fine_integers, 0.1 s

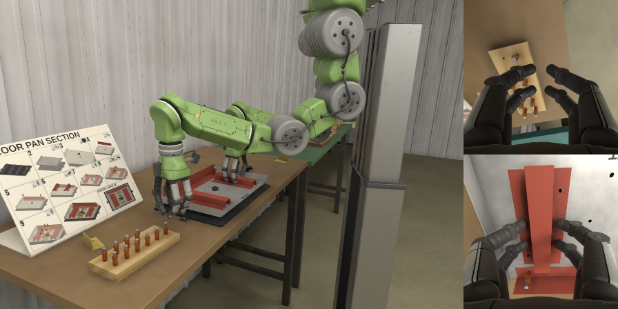R 359 -143 899, 2 -1 -100, 34 94 0, 42, tips 18 -29 146, 18 29 146, -18 29 147, -18 -29 147. L 464 342 970, 0 0 -100, -80 61 0, 14, tips 19 15 146, 18 -15 147, -18 -14 146, -18 14 146. Base. Camera 212 1151 1352, 12 -96 -27, -99 -13 2
35935,-14261,89932,5462,30709,-122,4159,1791,-2862,14615,1842,2897,14628,-1842,2908,14677,-1842,-2896,14659,46363,34229,97036,13931,-28116,-3,1367,1888,1492,14630,1842,-1476,14696,-1842,-1419,14611,-1842,1425,14629,0,0,0

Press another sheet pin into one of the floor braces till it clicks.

35948,-14277,91486,5464,30715,-128,4142,1874,-2911,14698,1842,2889,14625,-1842,2900,14674,-1842,-2944,14652,46389,34223,97029,13933,-28119,-15,1370,1892,1499,14629,1842,-1446,14685,-1842,-1428,14607,-1842,1434,14625,-11,23,3
